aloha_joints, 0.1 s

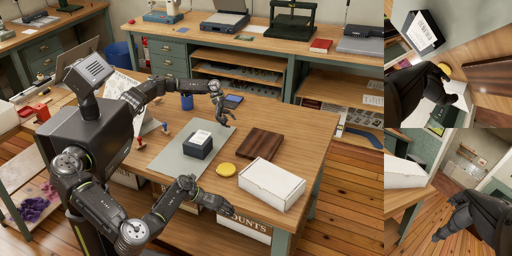R joints 66 22 -96 107 11 -73 101, 518 39 117, 25 21 -94, 97 2 26, 79, tips 13 -6 105, 18 85 106, 3 85 105, -10 85 102, -24 85 88. L joints -35 74 31 76 -57 72 -19, 420 557 165, 89 -23 -40, 45 59 67, 21, tips 13 -16 104, 13 -62 105, 5 -36 63, -8 -34 56, -18 -33 50. Torso joints 828. Base. Camera 789 -812 1155, -32 75 -58, 94 34 -7
[-0.614, 1.294, 0.537, 1.326, -0.995, 1.256, -0.323, 0.25, 0.013, -0.016, 0.104, 0.013, -0.062, 0.105, 0.005, -0.036, 0.063, -0.008, -0.034, 0.056, -0.018, -0.033, 0.050, 1.157, 0.389, -1.676, 1.862, 0.183, -1.270, 1.763, 0.98, 0.013, -0.006, 0.105, 0.018, 0.085, 0.106, 0.003, 0.085, 0.105, -0.010, 0.085, 0.102, -0.024, 0.085, 0.088, 0.828, 0.000, 0.000, 0.000]

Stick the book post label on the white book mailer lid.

[-0.778, 1.216, 0.701, 1.333, -1.080, 1.311, -0.708, 0.25, 0.013, -0.016, 0.104, 0.013, -0.062, 0.105, 0.005, -0.037, 0.063, -0.008, -0.034, 0.056, -0.018, -0.033, 0.050, 1.157, 0.389, -1.676, 1.861, 0.183, -1.271, 1.763, 0.98, 0.013, -0.006, 0.105, 0.018, 0.085, 0.105, 0.004, 0.085, 0.105, -0.010, 0.085, 0.102, -0.024, 0.085, 0.088, 0.829, 0.000, 0.000, 0.000]
